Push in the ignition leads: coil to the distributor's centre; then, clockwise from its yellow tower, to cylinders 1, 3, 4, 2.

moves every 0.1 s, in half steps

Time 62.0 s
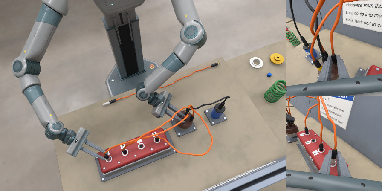C564 R436768300579550464458501409017e344716399 L533772345574557465458500409017e542691414

R501552504 L501524504
R501548504 L501528504501500502500
R501550504501500504500 L503530503501500504500
R501556504504500507500 L502536501504500505500
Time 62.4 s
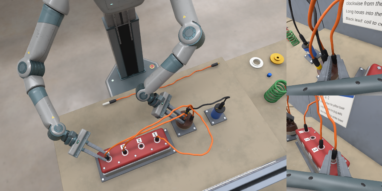C564 R436774300579548463458500409017e348720400 L533776345574557465458499409017e540694414

R502560501505500509500 L502540501
R501546504 L502536501506500507500
R501532504504500507500
hold
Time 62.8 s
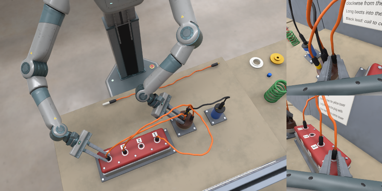C564 R436778300579549463457500410017e350722399 L533776345575556465458499409017e539695414

hold
hold
hold
R501512504504498505500 L503516503504500507500
R501496504503498503500 L503498503503500503500
